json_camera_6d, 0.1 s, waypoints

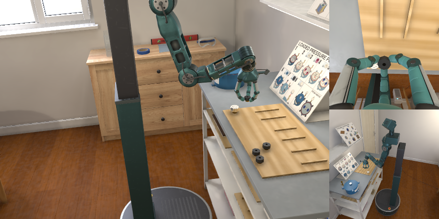R 393 -56 1579, 8 90 44, -37 43 -82, 25, tips 0 -21 151, 19 11 151, -18 10 151. Base. Camera 782, -8 -89 -45
{"arm": {"position": [0.393, -0.056, 1.579], "rotation": [0.926, 0.098, -0.366, -0.371, 0.433, -0.821], "gripper": 0.025, "thumb": [0.000, -0.021, 0.151], "index": [0.019, 0.011, 0.151], "middle": [-0.018, 0.010, 0.151]}, "base": [0.000, 0.000, 0.000]}

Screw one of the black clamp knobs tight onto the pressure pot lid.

{"arm": {"position": [0.407, -0.103, 1.640], "rotation": [0.987, -0.001, -0.163, -0.145, 0.456, -0.878], "gripper": 0.010, "thumb": [0.000, -0.008, 0.145], "index": [0.004, 0.001, 0.143], "middle": [-0.004, 0.002, 0.144]}, "base": [0.000, 0.000, 0.000]}
